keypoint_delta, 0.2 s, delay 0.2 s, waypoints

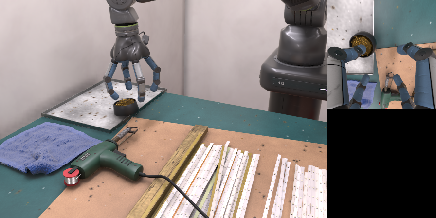R -80 389 974, 8 100 -4, 37 -7 -93, 89, tips 0 -53 147, 52 0 147, 0 52 147, -52 0 146. Camera 472, 0 41 91, 100 1 0

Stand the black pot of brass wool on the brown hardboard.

R464501535512503499512493490t500500500i501500500m500501500r499500500
